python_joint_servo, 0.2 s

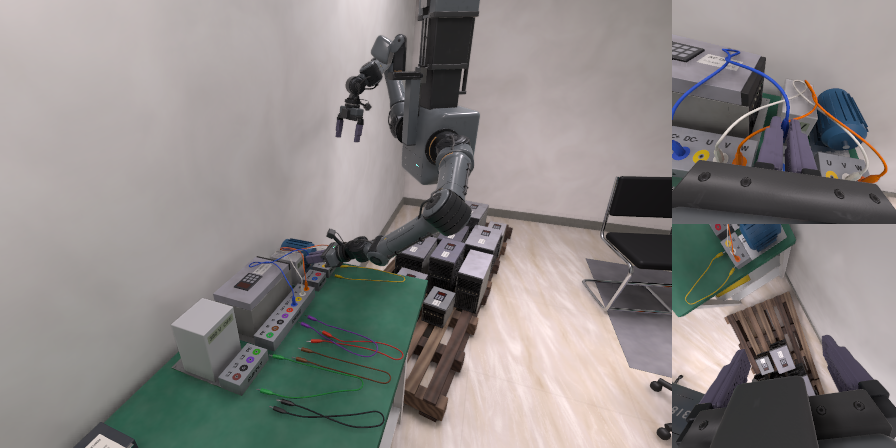R joints 0 141 47 138 -53 48 146, 312 -185 483, 18 5 -98, 61 -79 7, 94. L joints 74 64 -125 112 28 -16 -108, 531 213 143, 79 -50 -37, -52 -85 3, 10. Torso joints 510. Base. Camera 605 1297 817, -14 -88 -45, -99 17 -2
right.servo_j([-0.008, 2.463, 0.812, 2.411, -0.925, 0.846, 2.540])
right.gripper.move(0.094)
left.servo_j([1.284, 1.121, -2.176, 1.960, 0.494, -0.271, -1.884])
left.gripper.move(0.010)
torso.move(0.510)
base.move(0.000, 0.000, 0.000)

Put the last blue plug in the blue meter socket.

left.servo_j([1.085, 1.015, -2.185, 1.815, 0.802, -0.174, -2.001])
left.gripper.move(0.000)
